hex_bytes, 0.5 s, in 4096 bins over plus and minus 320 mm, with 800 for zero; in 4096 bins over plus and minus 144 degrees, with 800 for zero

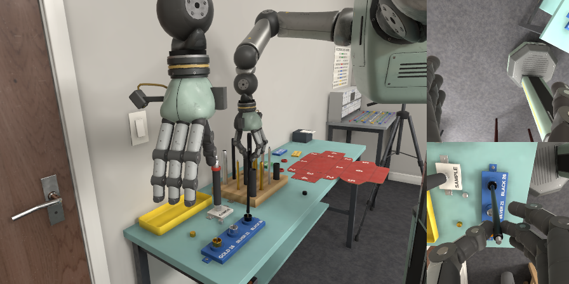R 108 285 890, 3 100 -2, 86 -4 -51, 4, tips 0 -13 145, 23 21 146, 0 9 145, -23 21 146. L -35 157 408, 0 100 0, 32 0 95, 126, tips 0 76 145, 23 -74 147, 0 -74 147, -23 -74 147. Base. Camera 524, -1 26 97, 100 4 0

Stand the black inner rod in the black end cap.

8007E07FF7F07FE800FFF800800800800800800800800800800800800800800800800800800000800800800800800800800800800800800800800800800
